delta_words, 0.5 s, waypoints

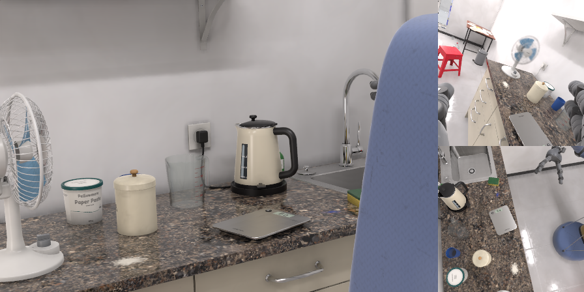R 379 206 1493, -98 18 -9, -16 -41 90, 152, tips 0 -92 177, 15 90 178, -15 90 178. Camera 538, -1 18 98, 100 4 0

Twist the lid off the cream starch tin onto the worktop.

R left 23 down 3 away 8 tipaway 10 tipright 1 close 14t500512500i500488500m500488500
